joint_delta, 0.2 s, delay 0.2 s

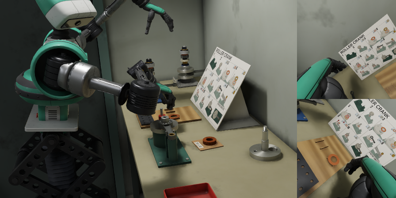R joints 80 32 -87 123 39 -79 70, 420 31 94, -1 0 -100, 92 38 0, 66, tips 15 6 124, 24 87 125, 6 87 125, -10 40 66, -22 39 60. L joints 105 71 -60 112 82 -94 38, 480 294 385, 0 -1 -100, -100 1 0, 96, tips 15 12 123, 21 -106 124, 4 -106 125, -13 -107 122, -28 -104 102. Torso joints 229. Base. Camera 169 -1478 660, 12 94 -32, 98 -16 -8

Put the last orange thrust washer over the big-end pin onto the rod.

R475322483301430426634501t500500500i500500500m500500500r500500500l500500500 L499500500500500501500500 B500500500
